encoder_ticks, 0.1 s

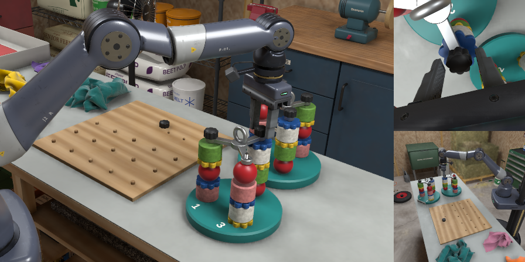R joints 8 57 30 0 94 168, 680 -83 209, 0 0 -100, -8 100 0, 43. Torso joints 521. Base. Camera 49 -909 719, 43 78 -45, 88 -47 4
2136,2692,2388,2051,3112,3954,43,521,0,0,2048

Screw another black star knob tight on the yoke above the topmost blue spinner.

2138,2691,2390,2050,3112,3708,43,521,0,0,2048
